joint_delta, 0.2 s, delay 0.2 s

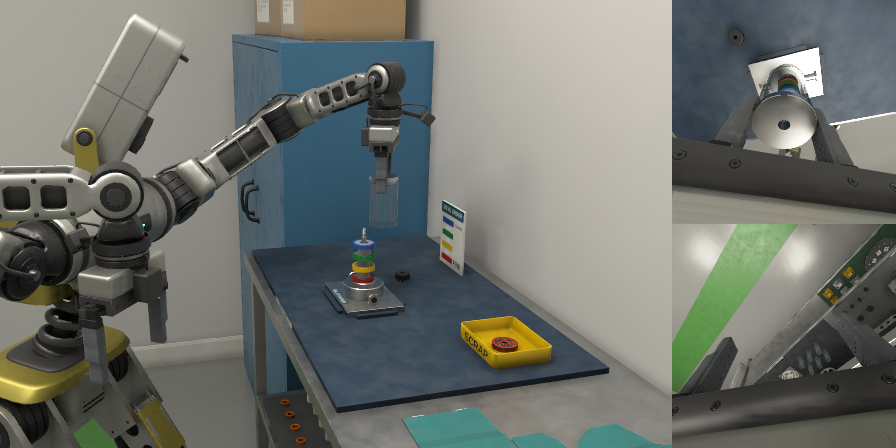R joints -9 122 26 116 -56 88 -145, 339 -318 1036, 0 0 -100, 0 100 0, 110. L joints 135 50 -115 73 -66 109 31, 459 360 1119, 0 0 -100, 18 -98 0, 57. Torso joints 331. Base. Camera 874 -999 1440, -34 90 -28, 93 36 0

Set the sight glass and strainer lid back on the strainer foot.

R500499500501500500500500 L541525500589527506721490 B500500500
